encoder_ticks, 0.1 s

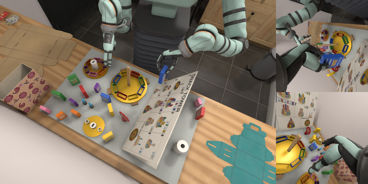R joints 18 -6 2 134 50 -145 55, 401 -198 246, 0 0 -100, 100 0 0, 81, tips 13 -10 103, 18 89 104, 3 90 105. L joints 40 33 -30 116 93 -94 -34, 434 51 268, 55 -11 -83, 36 93 11, 13, tips 13 -25 104, 20 -50 105, 5 -50 105. Torso joints 356. Base. Camera 831 -10 825, -43 -5 -90, -20 98 4
2249,1980,2071,3570,2616,397,2678,81,13,-10,103,18,89,104,3,90,105,2508,2420,1705,3369,3103,976,1667,13,13,-25,104,20,-50,105,5,-50,105,356,0,0,2048

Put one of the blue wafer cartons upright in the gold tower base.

2249,1980,2071,3570,2616,397,2678,81,13,-10,103,18,89,104,3,90,105,2465,2340,1649,3342,2951,1011,1642,0,14,-36,100,19,-45,103,5,-43,102,356,0,0,2048
